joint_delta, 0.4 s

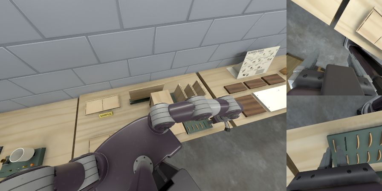R joints 116 75 14 52 0 39 -96, -164 -648 835, 0 0 -100, 35 94 0, 19. L joints 81 11 29 122 0 18 -81, 102 462 1026, 0 0 -100, 1 -100 0, 94. Torso joints 816. Base. Head -34 60. Camera -7 -39 1675, 41 -28 -87, -57 -82 0

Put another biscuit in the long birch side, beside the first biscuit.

R502516499489500496498500
